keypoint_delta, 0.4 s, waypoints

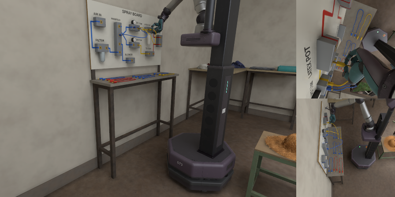R 27 -195 1740, -83 35 -44, 31 94 17, 0, tips 15 37 105, 21 52 108, 7 45 63, -10 42 56, -22 42 51. Base. Camera 996, 0 25 97, 100 -2 0

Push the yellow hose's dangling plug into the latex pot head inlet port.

R506498498501501498501501498t503509496i500491495m500500500r500500500l500500500 B500500500
